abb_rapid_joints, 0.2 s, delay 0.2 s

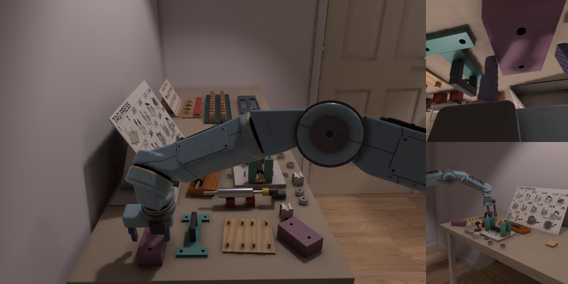R joints -27 72 24 46 -61 76 -114, 671 379 42, 19 -14 -97, 58 81 0, 63. Torso joints 579. Base. Camera 127 605 529, 76 -51 -41, -57 -82 -3
MoveAbsJ [-27.2,72.3,23.7,45.7,-60.8,76.0,-114.0], vmax, fine, tool0;
g_MoveTo 63.3;
Set_torso [579.3];
Set_base [0.0,0.0,0.0];

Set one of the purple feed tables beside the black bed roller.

g_MoveTo 22.5;
